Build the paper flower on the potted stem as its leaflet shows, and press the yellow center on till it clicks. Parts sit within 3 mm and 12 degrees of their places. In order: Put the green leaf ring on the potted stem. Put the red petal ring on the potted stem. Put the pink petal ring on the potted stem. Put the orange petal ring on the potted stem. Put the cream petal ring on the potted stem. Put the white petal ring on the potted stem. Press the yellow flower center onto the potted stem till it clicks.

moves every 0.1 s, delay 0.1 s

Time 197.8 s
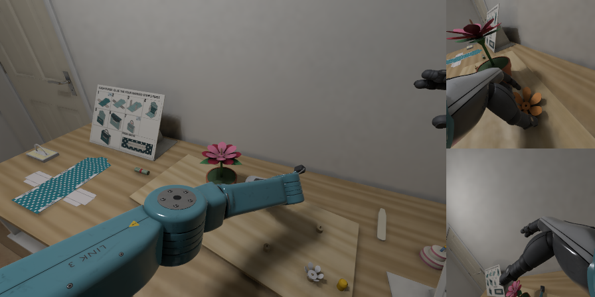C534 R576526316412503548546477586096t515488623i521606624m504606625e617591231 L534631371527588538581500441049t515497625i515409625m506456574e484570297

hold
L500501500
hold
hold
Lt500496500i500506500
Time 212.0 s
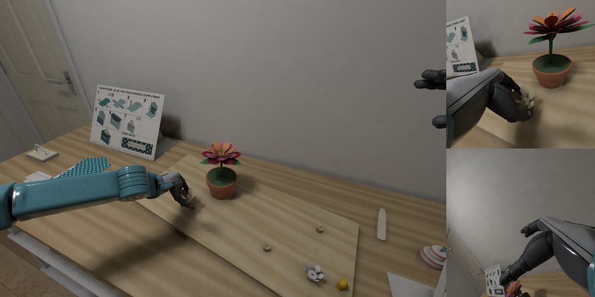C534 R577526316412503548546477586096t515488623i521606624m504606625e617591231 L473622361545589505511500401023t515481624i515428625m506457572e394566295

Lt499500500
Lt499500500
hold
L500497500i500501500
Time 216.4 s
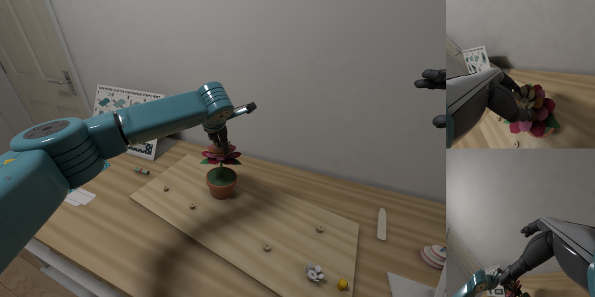C534 R576526316412503548546477586096t515488623i521606624m504606625e617591231 L501588382524597510544498410024t515481624i515428625m506457572e439548314

L500500500i500501500
L500498500t500501500i500499500
L500497500
L500497500t500502500i500498500
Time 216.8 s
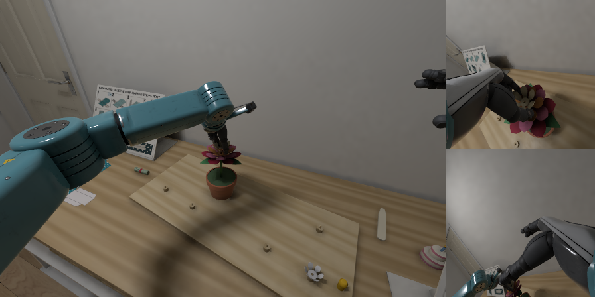C534 R576526316412503548546477586096t515488623i521606624m504606625e617591231 L501587382524597510544498410025t515482624i515427625m506457572e439547314

L500498500t500503500i500498500
Lt500504500i500495500
L500497500t500506500i500492500m500500501
L500494500t500504500
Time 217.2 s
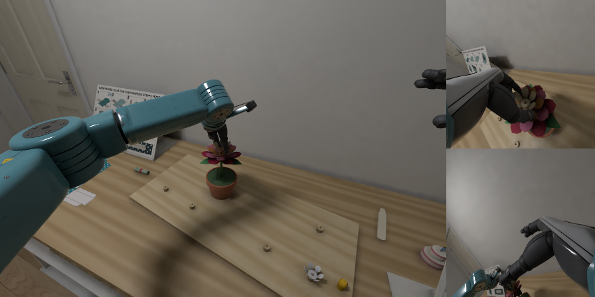C534 R576526316412503548546477586096t515488623i521606624m504606625e617591231 L501586382524597510544498410031t515486624i515422625m506457573e439547314

L499490500m500500501
L497487499m500500501
L493482496e492488499
L489479494
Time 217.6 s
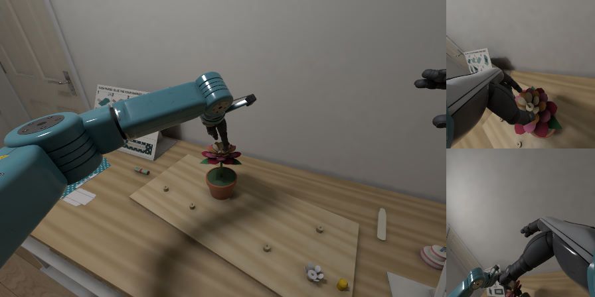C534 R576526316412503548546477586096t515488623i521606624m504606625e617591231 L500582381524597510544498410035t515488624i515418625m506457574e439545314

L489480495
L492486496
L496493498
hold
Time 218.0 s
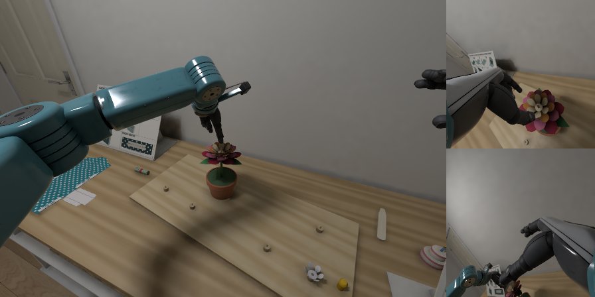C534 R577526316412503548546477586096t515488623i521606624m504606625e617591231 L496575379524597510544498410035t515488624i515418625m506457574e434541314

L500500500
hold
L501500499500501500500t500497500i500503500
L504500496500503500500t500496500
L507501492500505499500t500495500i500504500m500500497
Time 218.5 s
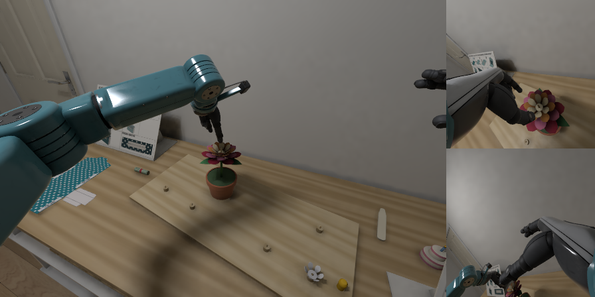C534 R576526316412503548546477586096t515488623i521606624m504606625e617591231 L496575379524597510543498410034t515487624i515419625m506457574e434541313

L514502485500509497500t500499500i500501500m500499500
L519503478500513496500t500497500i500504500m500500499
L523504473500516495500t500501500i499500500m500500502
L526504470500517495500i500499500
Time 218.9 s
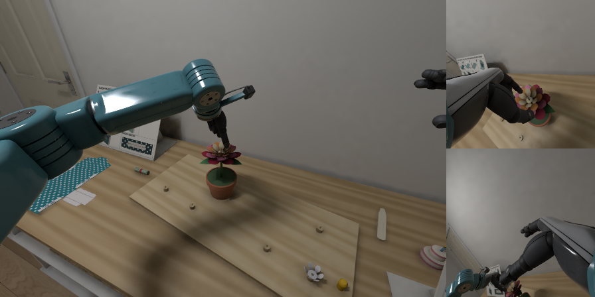C534 R576526316412503548546477586096t515488623i521606624m504606625e617591231 L504576370531595505526497404029t515483624i515423625m506456573e430544313

L528505469500518495500i500498500e493506499
L528504470500519494500e494505499
L527505470500519494500
L527505469500518494500
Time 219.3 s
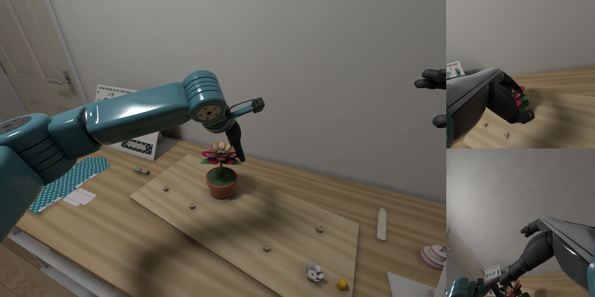C534 R576526316412503548546477586096t515488623i521606624m504606625e617591231 L516578356538592496499496400031t515485624i515421625m506457574e428547313

L527508469500516495500
L527514470500515496500
L525521470500513496500
L523527470500510497500
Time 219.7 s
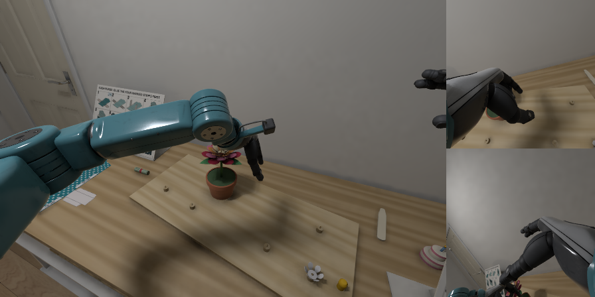C534 R576526316412503548546477586096t515488623i521606624m504606625e617591231 L526582344542590488479497402031t515485624i515421625m506456574e429551313

L522531470500508497500e508518499
L522534469500507497500e510519499
L521535469500507498500
L521536470500507498500
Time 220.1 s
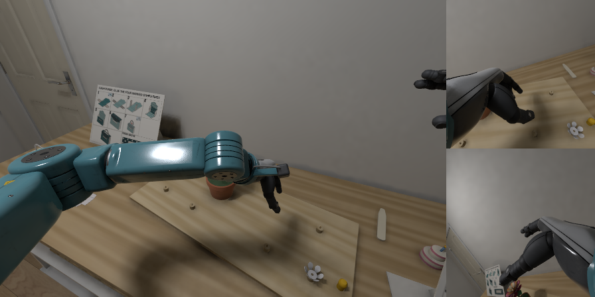C534 R576526316412503548546477586096t515488623i521606624m504606625e617591231 L537597329543588483466498406031t515485624i515421625m506456574e434561313

L522535470500507498500
L521535470500506498500
L520531473500506498500
L517528476500505498500e513518494
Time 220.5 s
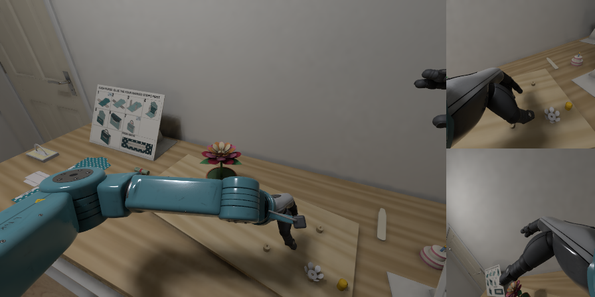C534 R576526316412503548546477586096t515488623i521606624m504606625e617591231 L546611317544587479457500410031t515485624i515421625m506456574e440572310

L513521482500504498500
L508514488500503499500
L504507494
hold
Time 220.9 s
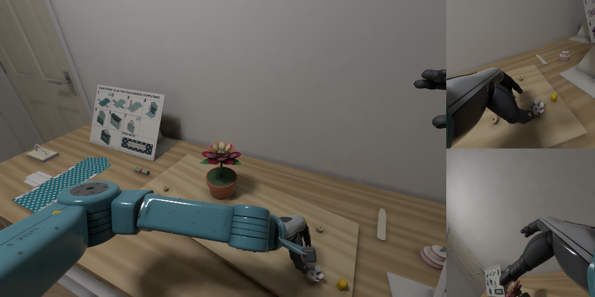C534 R577526316412503548546477586096t515488623i521606624m504606625e617591231 L550618311544587477453500412031t515485624i515421625m506456574e443576309

hold
hold
L503504498
L507508496500501500500
L511513494
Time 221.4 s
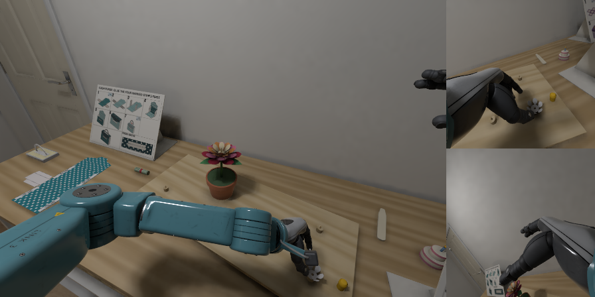C534 R577526316412503548546477586096t515488623i521606624m504606625e617591231 L550619310544587477453500412031t515485624i515421625m506456574e444576308

L512516493500501500500
L509518495
L505516498
L502511499
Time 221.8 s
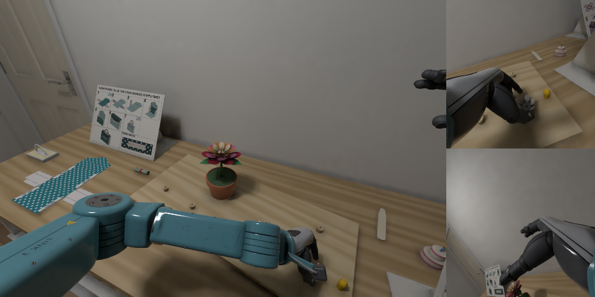C534 R576526316412503548546477586096t515488623i521606624m504606625e617591231 L555627308544587476452500412031t515485624i515421625m506456574e448581306

L500507499
hold
hold
hold
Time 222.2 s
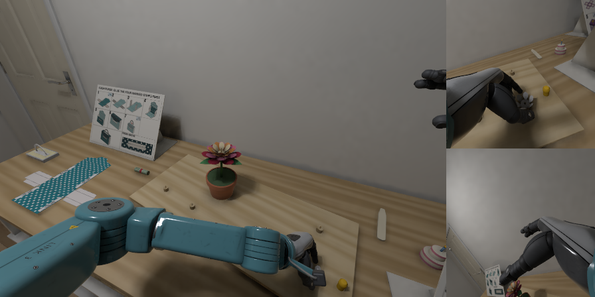C534 R577526316412503548546477586096t515488623i521606624m504606625e617591231 L555629308544587476452500412031t515485624i515421625m506456574e449583305

Lt500495500i500505500
hold
Lt500495500i500505500
Lt500495500i500505500
Lt500496500
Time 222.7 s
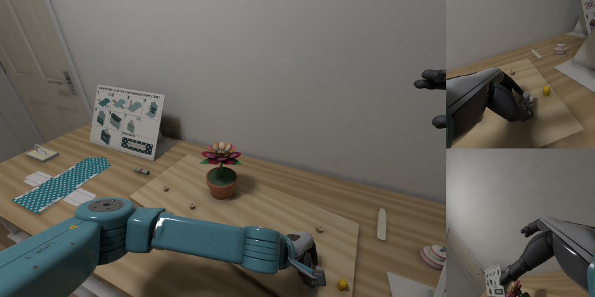C534 R577526316412503548546477586096t515488623i521606624m504606625e617591231 L555628308544587476452500412024t515480624i515426625m506457574e449583305

Lt500498500
Lt500496499i500504499m500500497
Lt500499500i500502500m500500499
Lt500496499i500504499m500500498
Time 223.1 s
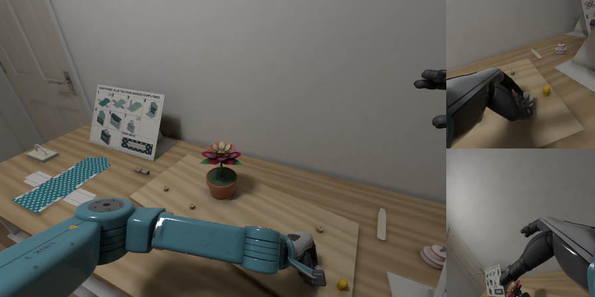C534 R577526316412503548546477586096t515488623i521606624m504606625e617591231 L555628308544587476452500412019t515477624i515430625m506456573e448583305

Lm500500498
L500499500m500500497
L500497500m500500497
L500495500e501494503
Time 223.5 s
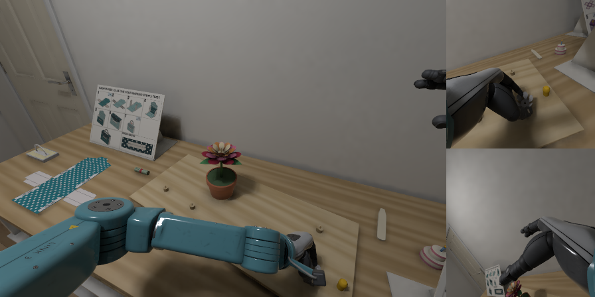C534 R577526316412503548546477586096t515488623i521606624m504606625e617591231 L555628308544587476452500412018t515476624i515430625m506456570e448582305

L500494500
L500492500
L500490500
L500488501
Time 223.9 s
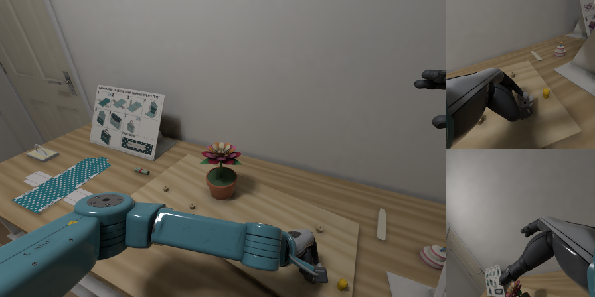C534 R576526316412503548546477586096t515488623i521606624m504606625e617591231 L555625308544587476452500412018t515476624i515430625m506456569e449580306

L500485501
L500487500
hold
hold
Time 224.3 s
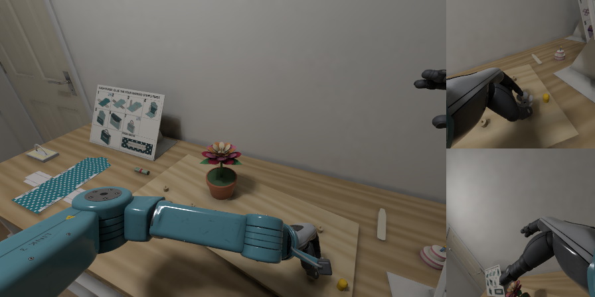C534 R577526316412503548546477586096t515488623i521606624m504606625e617591231 L555620308544587476452500412018t515476624i515430625m506456569e449578308

hold
L498496504
L494491508500499500500
L489484515500498501500
L484479520500497501500
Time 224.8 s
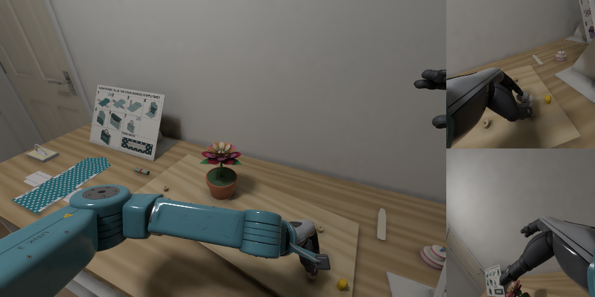C534 R577526316412503548546477586096t515488623i521606624m504606625e617591231 L553617310544587477453500412018t515476624i515430625m506456569e446575309

L480473526499496501500e483477508
L477469530500495501500e481474508
L477467531500495502500
L477467531500495502500
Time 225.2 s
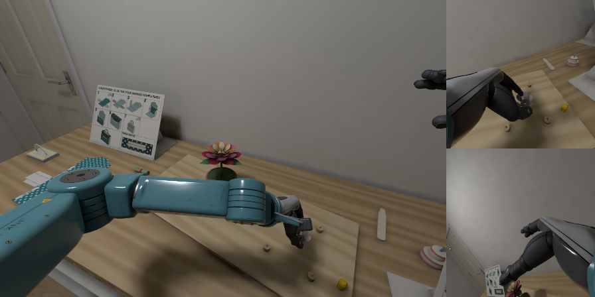C534 R577526316412503548546477586096t515488623i521606624m504606625e617591231 L546607320544587479458500409018t515476624i515430625m506456569e440568311

L476467532500495501500
L476467532500495501500
L476467532500495501500
L476469532500495502500
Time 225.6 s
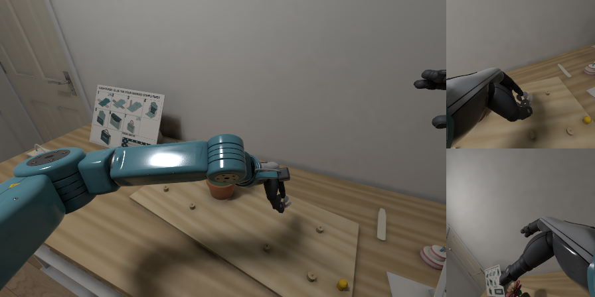C534 R577526316412503548546477586096t515488623i521606624m504606625e617591231 L535592336544588483465499406018t515476624i515430625m506456569e431557313

L475474532500494502500e487481500
L475479533500494502500e488484499
L474486535500494502500e489490498
L473492536500494501500e490494498
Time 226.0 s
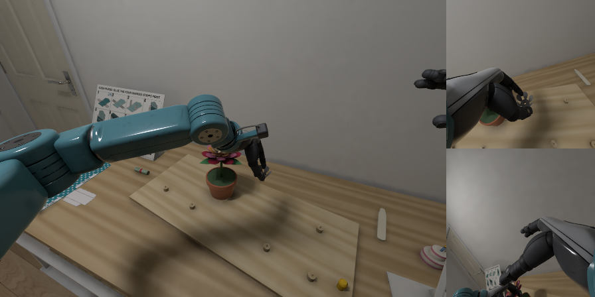C534 R576526316412503548546477586096t515488623i521606624m504606625e617591231 L525582348543589485472498404018t515476624i515430625m506456569e427551313

L472496536501494501500
L471498537501493502500
L472498537500493502500
L473498536500493502500
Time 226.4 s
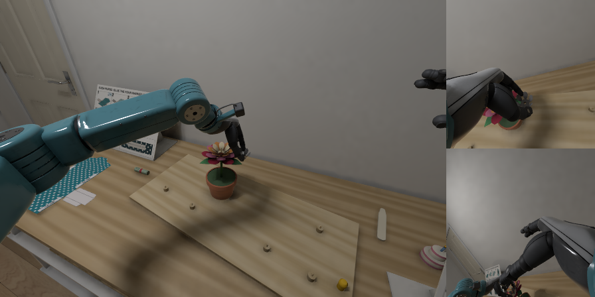C534 R576526316412503548546477586096t515488623i521606624m504606625e617591231 L512579366542590490483497402018t515476624i515430625m506456569e424549312

L475499533501494501500
L478499528501495501500
L484500520500496501500
L490499514500497501500
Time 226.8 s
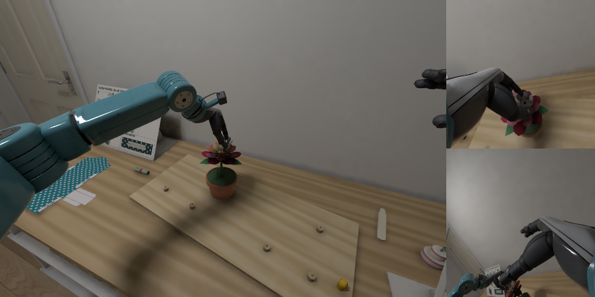C534 R576526316412503548546477586096t515488623i521606624m504606625e617591231 L502579379541591494491497400018t515476624i515430625m506456569e424549312

L495500507
hold
hold
hold
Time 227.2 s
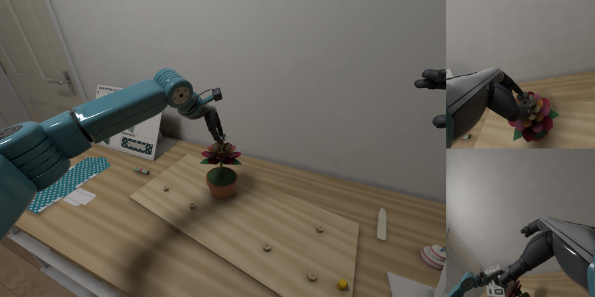C534 R576526316412503548546477586096t515488623i521606624m504606625e617591231 L500579382541591494492497400018t515476624i515430625m506456569e424549312

L500504500501500498500
L500507500503501496500
L499509499503501495500
L499508499503501495500e490506497
